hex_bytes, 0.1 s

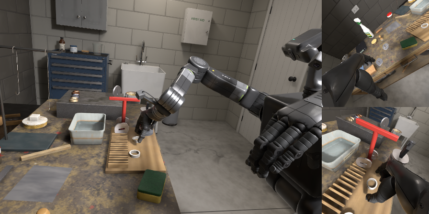R -46 370 739, -33 94 -9, -25 0 97, 48, tips 15 4 124, 15 90 125, 6 44 74, -10 40 66, -21 39 60. L 232 173 301, 0 100 0, 99 0 16, 96, tips 15 12 123, 21 -106 124, 4 -106 125, -13 -107 122, -28 -104 102. Base. Camera 411, 4 32 95, 99 -12 0

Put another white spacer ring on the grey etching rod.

7F78028298008008008697FD8308017F67CE800800800800800800800800800800800800800800800800000800800800800800800800800800800800800800800800800800800
